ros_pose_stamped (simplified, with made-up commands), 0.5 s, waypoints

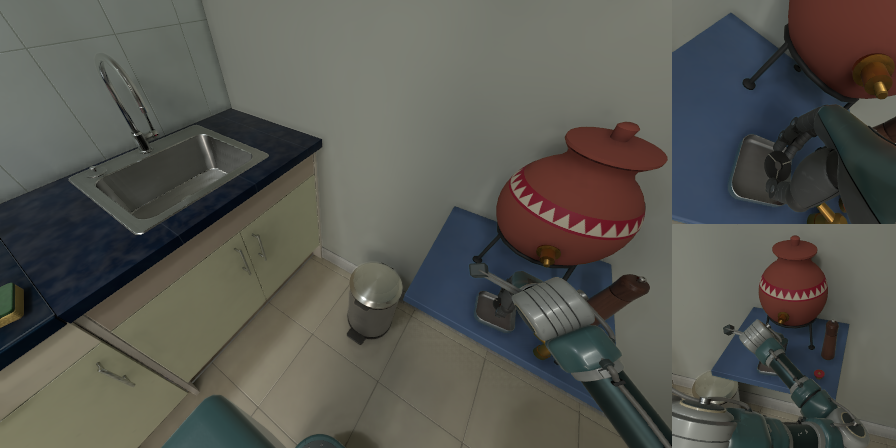R 562 -103 56, 8 1 -100, 99 -10 8, 29, tips 14 23 124, 24 67 126, 6 67 125, -10 43 56, -22 41 51. Base. Camera 120 43 598, 58 40 -71, 57 -82 0
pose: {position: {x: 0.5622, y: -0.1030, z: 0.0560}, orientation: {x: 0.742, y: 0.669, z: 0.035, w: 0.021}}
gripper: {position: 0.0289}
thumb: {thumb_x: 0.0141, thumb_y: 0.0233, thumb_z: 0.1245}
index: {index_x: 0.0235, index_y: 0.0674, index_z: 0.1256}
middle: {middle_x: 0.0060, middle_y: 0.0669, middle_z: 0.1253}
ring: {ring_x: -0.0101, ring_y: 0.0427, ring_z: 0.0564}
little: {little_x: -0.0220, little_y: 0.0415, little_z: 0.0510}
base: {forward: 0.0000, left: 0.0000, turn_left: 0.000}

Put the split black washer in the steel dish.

pose: {position: {x: 0.5657, y: -0.1035, z: 0.0488}, orientation: {x: 0.736, y: 0.677, z: 0.002, w: -0.003}}
gripper: {position: 0.0139}
thumb: {thumb_x: 0.0154, thumb_y: 0.0327, thumb_z: 0.1226}
index: {index_x: 0.0227, index_y: 0.0615, index_z: 0.1242}
middle: {middle_x: 0.0060, middle_y: 0.0637, middle_z: 0.1243}
ring: {ring_x: -0.0106, ring_y: 0.0421, ring_z: 0.0568}
little: {little_x: -0.0217, little_y: 0.0415, little_z: 0.0509}
base: {forward: 0.0000, left: -0.0001, turn_left: 0.000}
